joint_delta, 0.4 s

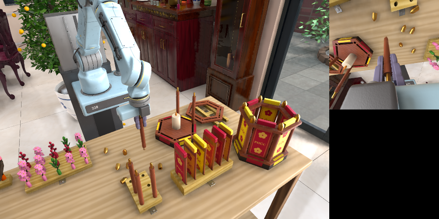R joints -7 36 -2 101 -11 49 -8, 577 53 177, 1 0 -100, -1 -100 0, 13. Torso joints 524. Camera 1103 -141 615, -72 39 -57, 50 86 -4

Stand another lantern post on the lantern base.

R400437499607515450610487
